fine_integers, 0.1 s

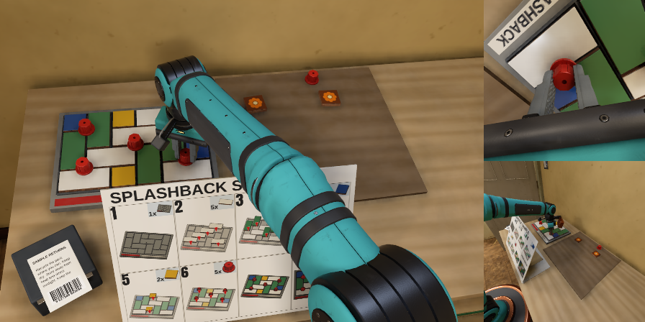R 725 102 50, 0 0 -100, 56 83 0, 25. Base. Camera 111 231 884, 54 -24 -81, -32 -95 6
72504,10162,5013,9104,30045,30,2467,0,0,0

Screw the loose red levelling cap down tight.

72464,10141,4992,18612,25284,2,1547,2,-9,3
